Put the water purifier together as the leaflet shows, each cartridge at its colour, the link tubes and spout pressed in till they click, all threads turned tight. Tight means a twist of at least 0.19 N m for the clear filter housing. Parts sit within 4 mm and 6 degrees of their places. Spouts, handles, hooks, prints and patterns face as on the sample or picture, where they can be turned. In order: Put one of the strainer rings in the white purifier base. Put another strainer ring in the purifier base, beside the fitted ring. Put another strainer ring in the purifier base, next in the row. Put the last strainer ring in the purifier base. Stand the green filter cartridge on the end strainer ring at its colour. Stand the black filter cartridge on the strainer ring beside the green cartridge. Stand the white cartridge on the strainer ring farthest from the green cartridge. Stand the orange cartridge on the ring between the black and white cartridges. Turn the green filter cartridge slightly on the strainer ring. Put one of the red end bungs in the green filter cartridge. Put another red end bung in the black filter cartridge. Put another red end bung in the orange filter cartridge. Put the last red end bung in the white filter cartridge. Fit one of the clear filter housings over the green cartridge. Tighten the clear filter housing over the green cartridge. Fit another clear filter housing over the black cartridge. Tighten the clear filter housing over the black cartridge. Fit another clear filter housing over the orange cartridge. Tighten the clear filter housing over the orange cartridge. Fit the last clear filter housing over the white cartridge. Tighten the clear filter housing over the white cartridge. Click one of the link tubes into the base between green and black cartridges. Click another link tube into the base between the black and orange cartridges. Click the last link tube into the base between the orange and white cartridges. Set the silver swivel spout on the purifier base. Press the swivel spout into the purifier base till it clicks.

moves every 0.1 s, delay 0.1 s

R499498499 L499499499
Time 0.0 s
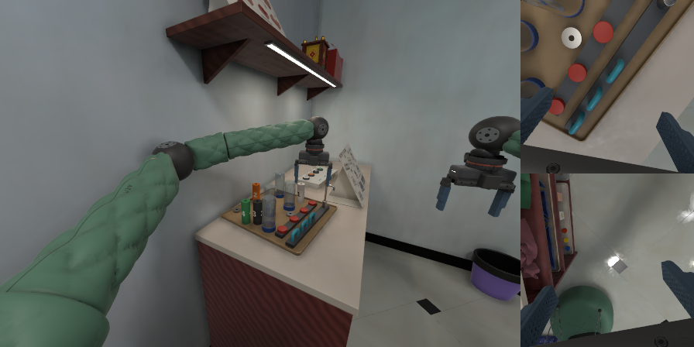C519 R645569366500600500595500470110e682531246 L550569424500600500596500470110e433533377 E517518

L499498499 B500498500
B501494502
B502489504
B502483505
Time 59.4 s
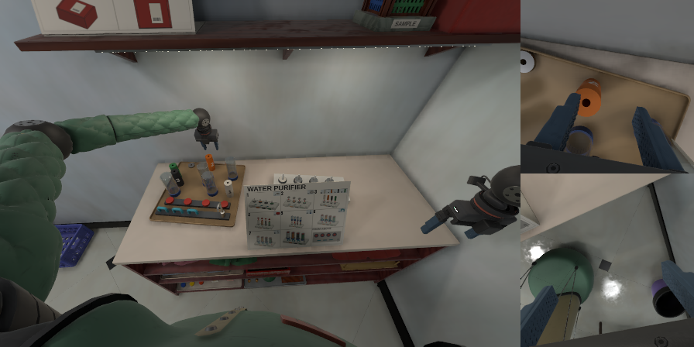C548 R633629307500600500599500488110e691558195 L424667449501598519600500497056e351574339 E507547

L445513504503502500500e487504488
L448521504503502500500
L454528503503501500500
L460537503503501500500
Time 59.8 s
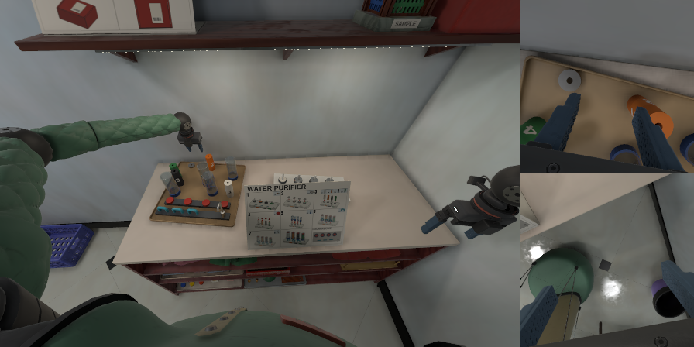C548 R634629308500600500599500488110e691558196 L402674451501597523600500495056e344577333 E507547

L471542502502502500500
L483541500502501500500e511520505
L492533500502501500500
L498518499
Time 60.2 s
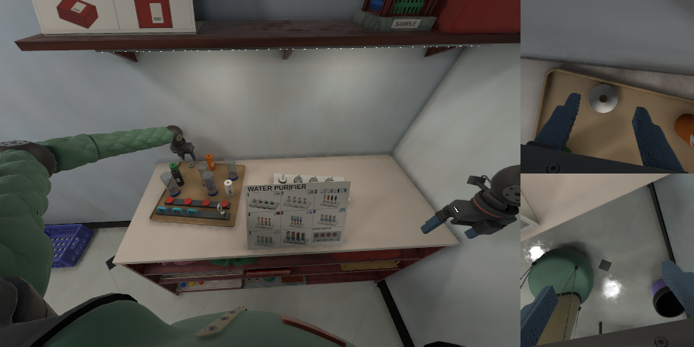C548 R634629308500600500599500488110e691558196 L392692452502597525600500493056e346584332 E507547

hold
L500498499
hold
L499499499
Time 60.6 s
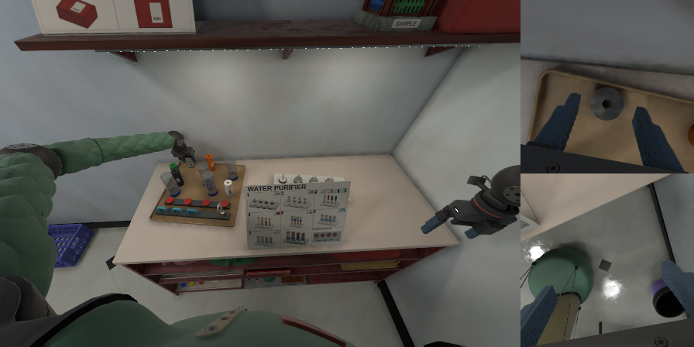C548 R633629307500600500599500488110e691558195 L391695452502597526600500493056e346585332 E507547

hold
hold
L500500499
hold
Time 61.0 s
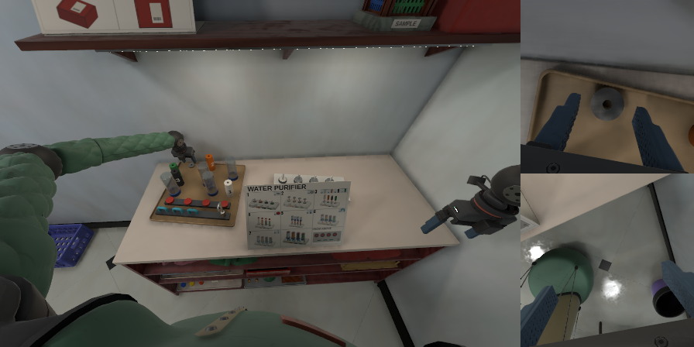C548 R634629308500600500599500488110e691558196 L391695452502597526600500493056e347585332 E507547

hold
hold
L500507499
L501515499
L501515499
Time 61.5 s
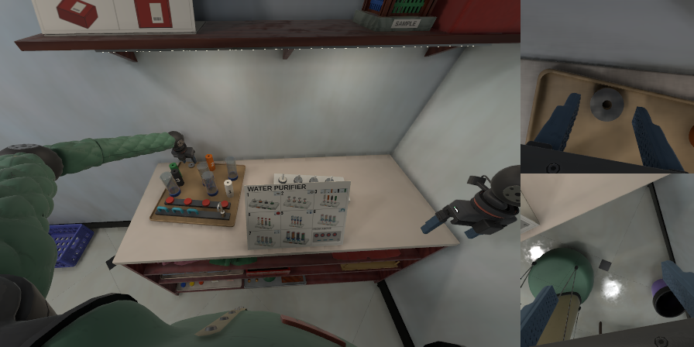C548 R634629308500600500599500488110e691558196 L391698452502597526600500493056e348587333 E507547

L500511500
L499505499
hold
hold
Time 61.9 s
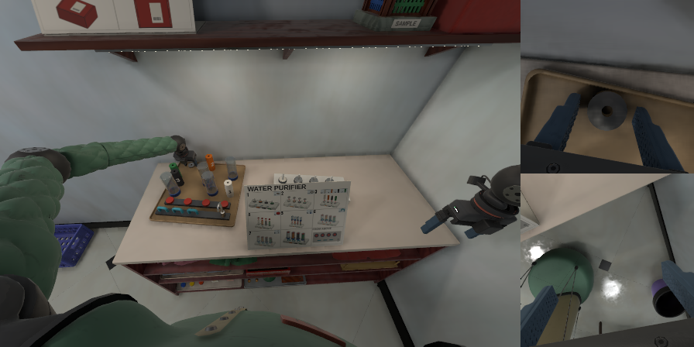C548 R633629307500600500599500488110e691558195 L392702452502597526600500493056e349589333 E507547

hold
hold
hold
L500499499500500500470
hold
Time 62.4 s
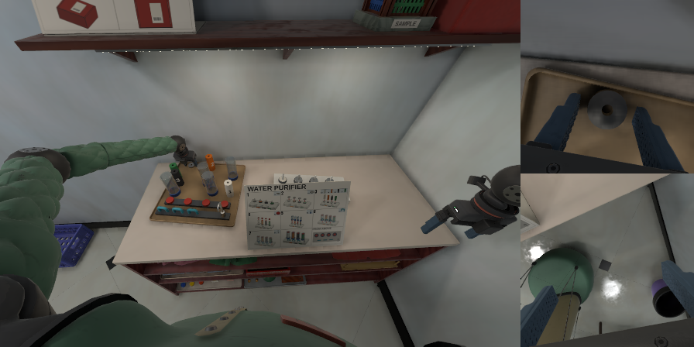C548 R634629308500600500599500488110e691558196 L392702452502597526600500493056e349589333 E507547

L499499499
hold
hold
hold
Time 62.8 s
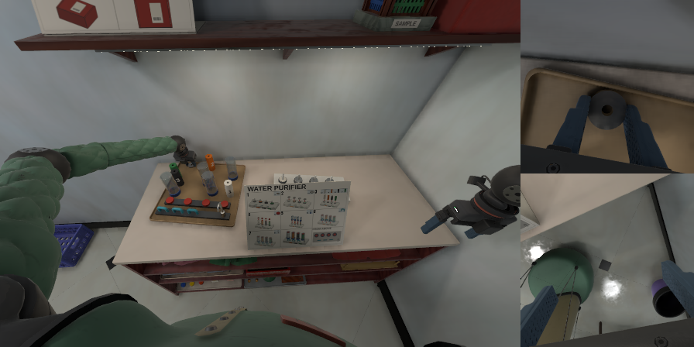C548 R634629308500600500599500488110e691558195 L392702452502597526600500493036e349589333 E507547

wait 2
L500483499
L500467499e496485502
L503453498
L510448496
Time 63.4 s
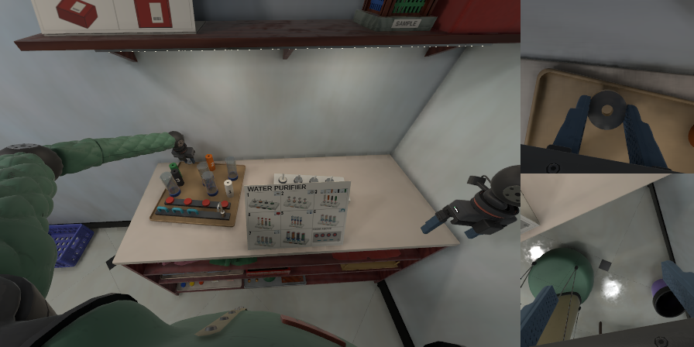C548 R634629307500600500599500488110e691558195 L392690451502597526600500493036e345582331 E507547

L520449494
L531454491e500483505
L539464488e505487509
L546470487e509492511
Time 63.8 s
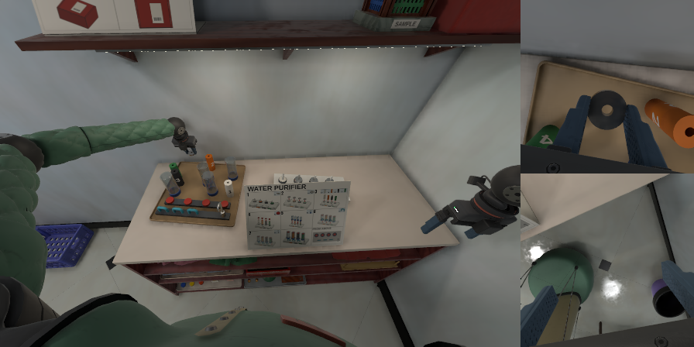C548 R634628308500600500599500488110e691558196 L405671448502597526600500493036e342574331 E507547

L549477487e513496514
L551481486e515498515
L552486484e518501517
L553488484e521502519
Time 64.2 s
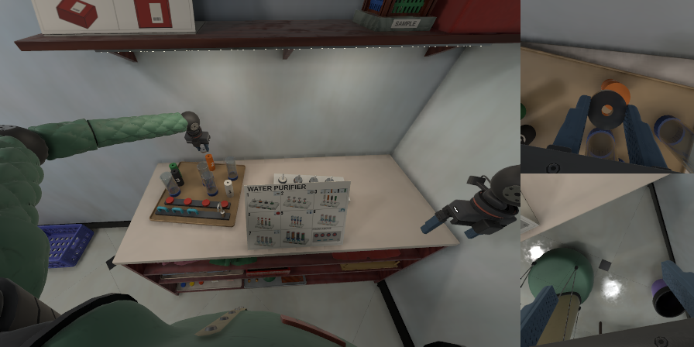C548 R633629308500600500599500488110e691558196 L427663442502597526600500493036e346573336 E507547

L554492484e523503520
L554494485e525503521
L553495485e527505521
L554496484e530506522
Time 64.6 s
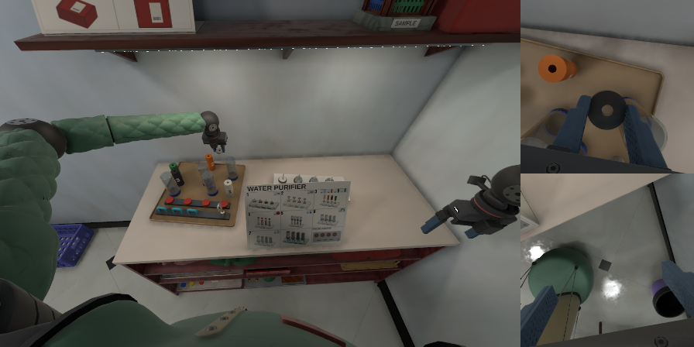C548 R633628308500600500599500488110e691558196 L450660436502597526600500493036e355573343 E507547

L552498484e531507521
L554499484e534508522
L553499484e536508522
L553499484e537508521
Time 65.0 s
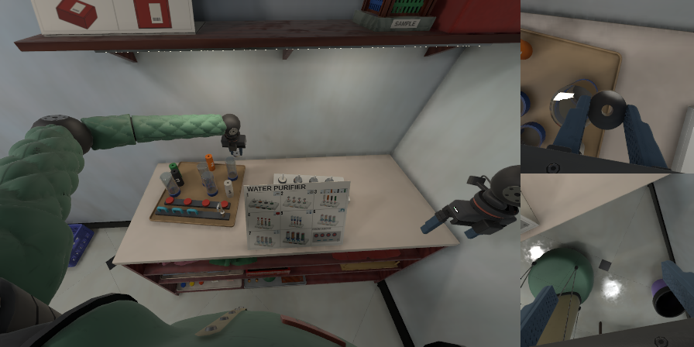C548 R633629307500600500599500488110e691558196 L473660429502597526600500493036e367575352 E507547

L554498484e540508521
L553499485e540509519
L554500484e543509519
L553501484e545508518
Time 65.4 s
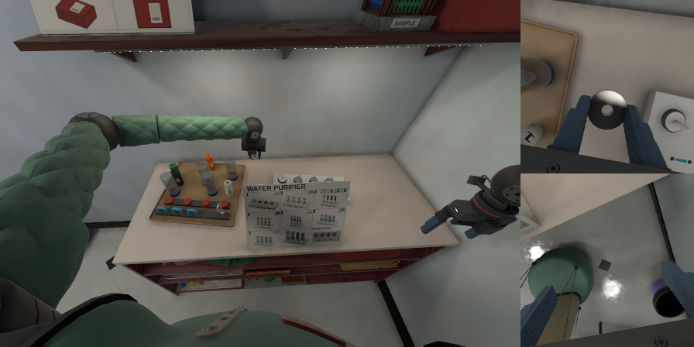C548 R633629307500600500599500488110e690558196 L497660423502597526600500493036e383578359 E507547

L553504484e547511516
L552508485e548514514
L548517486e547517511
L543524487e545520508
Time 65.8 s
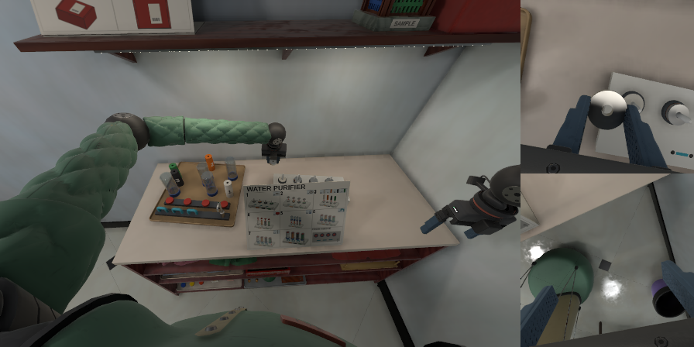C548 R633629307500600500599500488110e690558196 L519665417502597526600500493036e401583365 E507547

L529528491e535521503
L515528494e524520500
L504517497
hold
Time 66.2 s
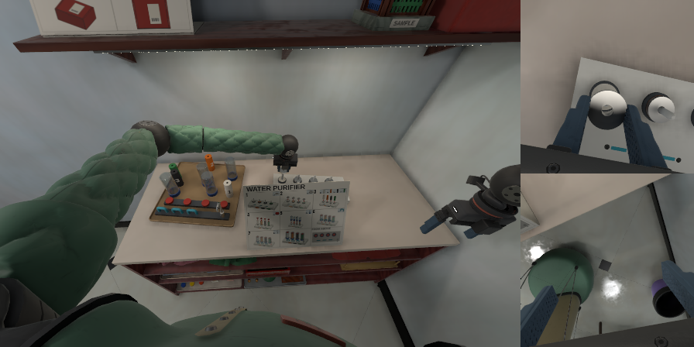C548 R632629307500600500599500488110e690558196 L528677414502597526600500493036e409589365 E507547

hold
hold
L500498499
hold
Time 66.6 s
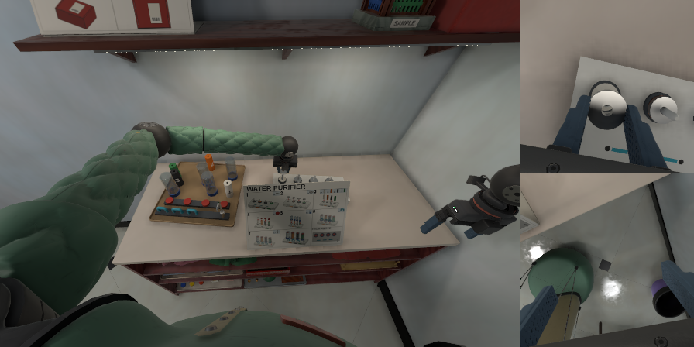C548 R632629307500600500599500488110e690558196 L528676414502597526600500493036e410589365 E507547

hold
L499498499
L499497499
hold
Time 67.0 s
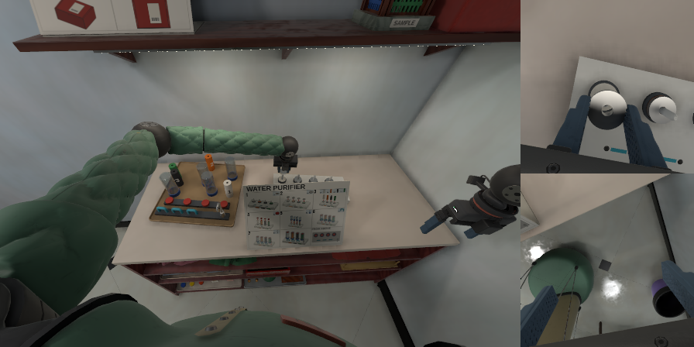C548 R632629307500600500599500488110e690558196 L528676414502597526600500493036e409589365 E507547

hold
hold
L499505500
L498510500
L498511500
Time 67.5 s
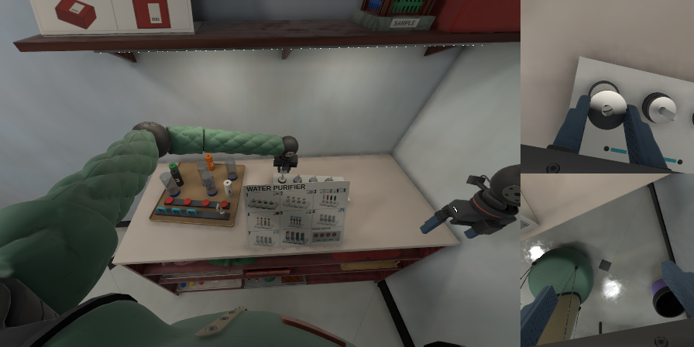C548 R632629307500600500599500488110e690558196 L528678415502597526600500493036e410591365 E507547

L499509499
L499511499
L499513499
L499515499e510509499
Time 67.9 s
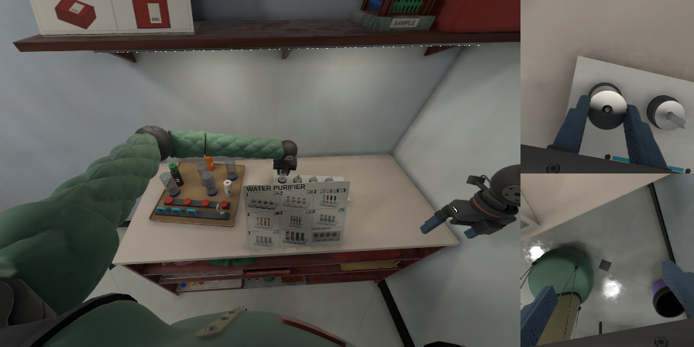C548 R632629307500600500599500488110e690558196 L528683415502597526600500493036e411594364 E507547

L499515499e510508499
L499513499e509508499
L499511499
hold
